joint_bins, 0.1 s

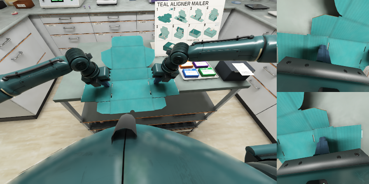R joints 95 43 -112 105 81 -52 63, 494 -135 898, 26 24 -94, 7 -97 -23, 0. L joints 67 42 -77 105 67 -72 59, 494 120 898, 27 -24 -93, -7 -97 23, 0. Torso joints 399. Base. Head -5 52. Camera 103 -7 1320, 62 -5 -79, -9 -100 0

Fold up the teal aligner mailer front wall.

130 125 129 132 123 126 137 0 128 131 133 126 137 127 130 1 128 128 128 128 128 128
